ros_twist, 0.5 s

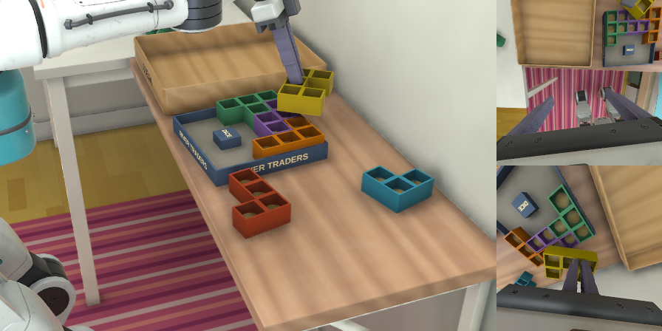R 641 -86 97, 23 -24 -94, 72 69 0, 7. L 360 120 238, 0 0 -100, 0 -100 0, 128. Camera -28 -1079 637, 42 74 -53, 87 -49 -1

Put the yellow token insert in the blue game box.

right_twist: {linear: {x: -0.096, y: -0.051, z: 0.000}, angular: {x: 0.00, y: 0.01, z: -1.74}}
right_gripper: {position: 0.000}
left_twist: {linear: {x: 0.000, y: 0.000, z: 0.000}, angular: {x: 0.00, y: 0.00, z: 0.00}}
left_gripper: {position: 0.128}
